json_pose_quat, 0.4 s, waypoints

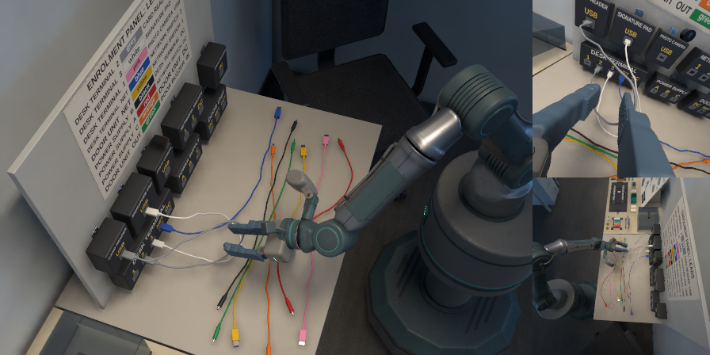R 509 516 145, 89 20 -42, 26 -96 10, 34. Base. Camera 117 1003 1254, 30 -48 -82, -86 -52 -1
{"arm": {"position": [0.509, 0.516, 0.145], "rotation": [0.030, -0.830, -0.139, -0.539], "gripper": 0.034}, "base": [0.000, 0.000, 0.000]}

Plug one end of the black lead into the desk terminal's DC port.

{"arm": {"position": [0.484, 0.538, 0.142], "rotation": [0.076, -0.844, -0.265, -0.460], "gripper": 0.040}, "base": [0.000, 0.000, -0.001]}
